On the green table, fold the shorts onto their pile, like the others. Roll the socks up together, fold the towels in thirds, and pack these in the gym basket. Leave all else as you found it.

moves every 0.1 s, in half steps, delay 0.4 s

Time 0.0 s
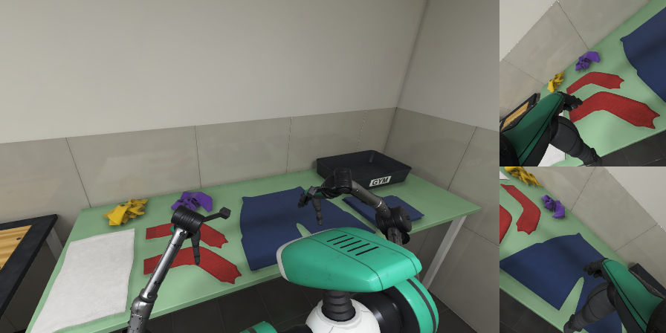C527 R559639428500600500458500591096t515488623i521606624m504606625r487607622l472604602e635642421 L456643388500600500542500409096t515512623i521394624m504394625r487393622l472396602e434657318

hold
B501497502
B502490506
R502500500 B504479513
B506469519
B509459526
B511450531
B513442536
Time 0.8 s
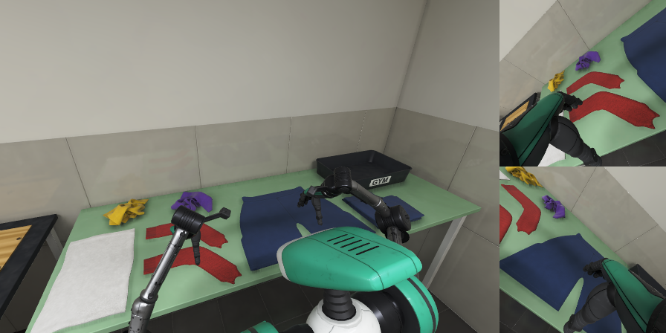C527 R559638429500600500457500590096t515488623i521606624m504606625r487607622l472604602e635642422 L457643388501600500543500410096t515512623i521394624m504394625r487393622l472396602e436657318

B514437539
B515433542
B516430544
B516429545
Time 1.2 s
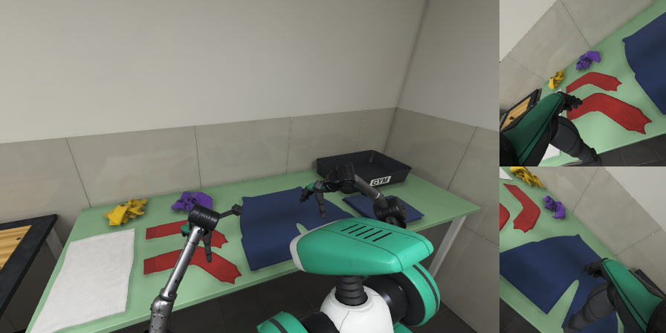C527 R564638439500600500451500587096t515488623i521606624m504606625r487607622l472604602e640642436 L465643390501600500550500413096t515512623i521394624m504394625r487393622l472396602e448657318

B516430544
B515433542
B515437539
B513443535
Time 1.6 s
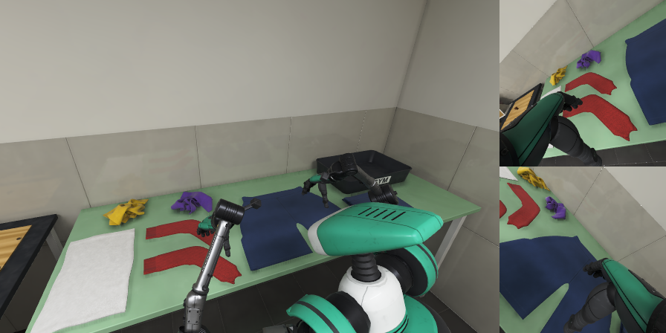C527 R571638455500600500441500580096t515488623i521606624m504606625r487607622l472604602e645642460 L478643395500600500560500420096t515512623i521394624m504394625r487393622l472396602e468657321

B511451531
B508460525
B506469519
B504479513
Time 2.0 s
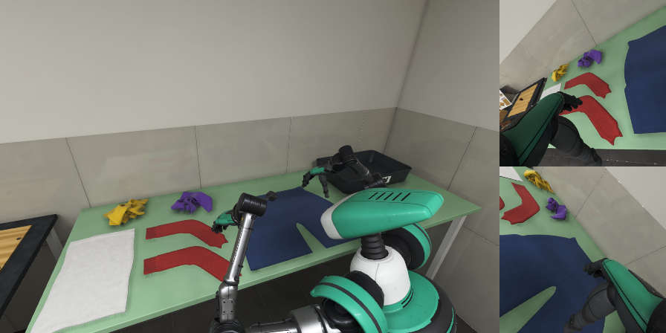C527 R574638471500600500432500573096t515488623i521606624m504606625r487607622l472604602e648642486 L489643401500600500569500427096t515512623i521394624m504394625r487393622l472396602e488657327

hold
L499500496
hold
hold
